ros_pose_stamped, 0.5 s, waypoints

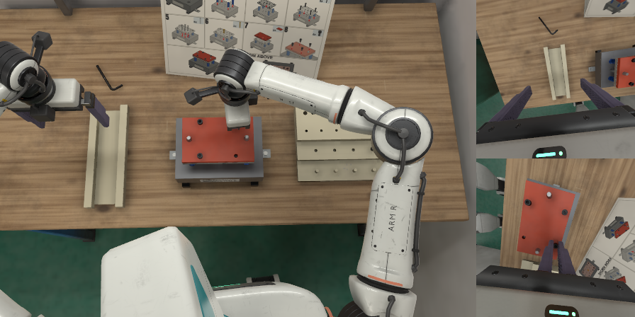R 511 -83 158, 0 0 -100, 100 1 0, 12. L 521 269 238, 0 0 -100, -10 -100 0, 128. Base. Camera 178 -46 1104, 25 -3 -97, -12 -99 1
right_pose: {position: {x: 0.5108, y: -0.0825, z: 0.1577}, orientation: {x: -0.705, y: -0.709, z: 0.001, w: 0.002}}
right_gripper: {position: 0.0120}
left_pose: {position: {x: 0.5212, y: 0.2688, z: 0.2376}, orientation: {x: -0.999, y: 0.048, z: -0.001, w: 0.000}}
left_gripper: {position: 0.1278}
base: {forward: 0.0000, left: 0.0000, turn_left: 0.000}

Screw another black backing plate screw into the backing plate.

right_pose: {position: {x: 0.5109, y: -0.0836, z: 0.1576}, orientation: {x: -0.963, y: -0.270, z: 0.002, w: 0.000}}
right_gripper: {position: 0.0094}
left_pose: {position: {x: 0.5213, y: 0.2688, z: 0.2375}, orientation: {x: -0.999, y: 0.048, z: -0.001, w: 0.000}}
